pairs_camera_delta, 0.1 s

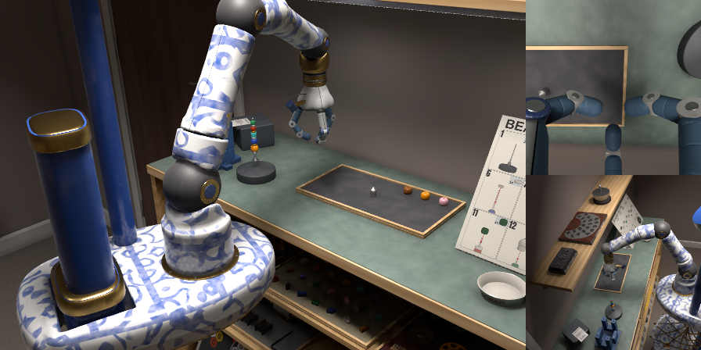R 138 -91 1504, 6 91 42, -26 -39 88, 27, tips 0 -21 132, 18 11 133, -19 11 132. Base. Camera 694, -5 -91 -42

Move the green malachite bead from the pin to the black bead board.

position x=-44 y=-27 z=+14 rotation rx=-0.1 ry=-0.2 rz=+0.3 thumb thumb_x=+0 thumb_y=+0 thumb_z=+0 index index_x=+0 index_y=-1 index_z=+0 middle middle_x=+0 middle_y=+0 middle_z=+0 | base forward=+0 left=+0 turn_left=+0.0
